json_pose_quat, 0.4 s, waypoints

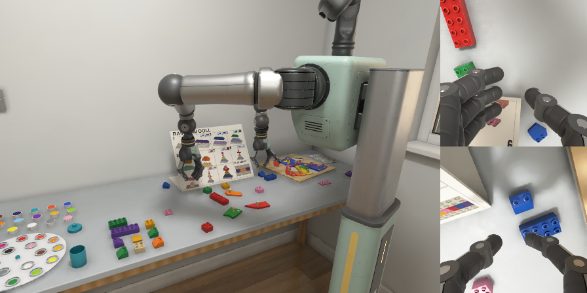R 495 -217 83, -3 -6 -100, -47 -88 7, 24, tips 0 -22 145, 23 103 129, 0 20 147, -23 99 132. L 560 207 110, -2 -6 -100, 26 96 -7, 24, tips 0 22 145, 23 -20 146, 0 -20 147, -23 -20 147. Base. Camera -341 912 608, 68 -67 -30, -69 -72 3
{"right": {"position": [0.495, -0.217, 0.083], "rotation": [0.035, 0.970, -0.241, -0.009], "gripper": 0.024, "thumb": [0.000, -0.022, 0.145], "index": [0.023, 0.103, 0.129], "middle": [0.000, 0.020, 0.147], "ring": [-0.023, 0.099, 0.132]}, "left": {"position": [0.560, 0.207, 0.110], "rotation": [0.005, -0.129, -0.991, 0.033], "gripper": 0.024, "thumb": [0.000, 0.022, 0.145], "index": [0.023, -0.020, 0.146], "middle": [0.000, -0.020, 0.147], "ring": [-0.023, -0.020, 0.147]}, "base": [0.000, 0.000, 0.000]}

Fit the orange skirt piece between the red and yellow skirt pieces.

{"right": {"position": [0.482, -0.072, 0.079], "rotation": [0.033, 0.991, -0.126, -0.008], "ring": [-0.023, 0.104, 0.128]}, "left": {"position": [0.560, 0.208, 0.110], "thumb": [0.000, 0.021, 0.145], "ring": [-0.023, -0.019, 0.146]}}
